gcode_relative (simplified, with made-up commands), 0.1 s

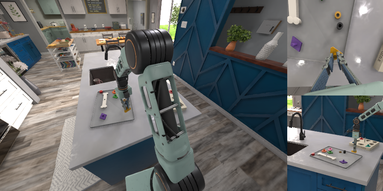R 517 105 85, 0 0 -100, 35 -94 0, 14. Base. Head -16 41. Camera 2 113 630, 73 -20 -65, -27 -96 0

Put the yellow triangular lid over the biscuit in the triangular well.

G91 G1 X2.1 Y-22.3 Z8.8 A0.0 B-0.1 C-2.6 S0.2
